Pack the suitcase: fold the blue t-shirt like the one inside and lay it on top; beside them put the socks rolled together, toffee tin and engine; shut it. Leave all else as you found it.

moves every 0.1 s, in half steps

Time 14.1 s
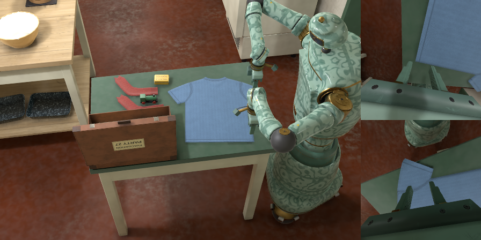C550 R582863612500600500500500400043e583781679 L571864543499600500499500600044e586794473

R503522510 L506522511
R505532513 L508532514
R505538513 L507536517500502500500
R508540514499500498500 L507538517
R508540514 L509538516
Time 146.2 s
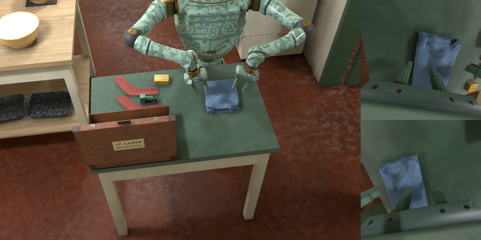C550 R517868607534594490406533491046e431802635 L562868610467593485406467499047e642808654

hold
R501498502
hold
hold
R500498500
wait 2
R504502503498500505500 L498502501500500496500
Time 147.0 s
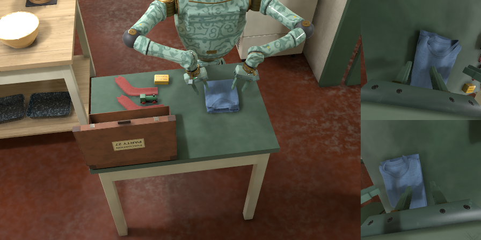C550 R517868607535593490407534488046e431803635 L562868611467593485406466497047e643808655

R508508502499500510500 L496506502501498493500
R514512504500502512500 L494510501500498488500
R515512506499502514500 L492512502501498486500
R515514506497502515500 L491514505500498484500
R515514506497502515500 L491512505500498484500
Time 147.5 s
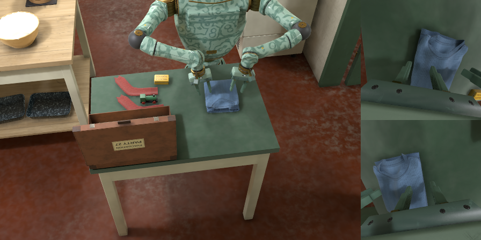C550 R520871608524596488403523489046e439801631 L560871611478596485403477495047e637806650

R512510505499502514500 L492510502501498486500
R511508503499502510500 L494508501501500490500
R506512503499500507500 L496512502501500493500
R504518503 L499518503
R501524502499500503500 L498524501501500497500
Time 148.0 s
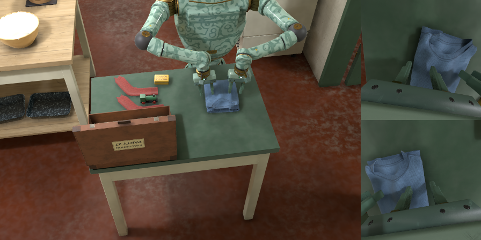C550 R523875609515598487402514490046e447801628 L558875612486598485401485494047e632806646

R501528502499502503500 L498528501500500496500
R501526502499500503500 L498526501
R501520502499500503500 L499520503499500498500
R501510502 L501510502
R500504500
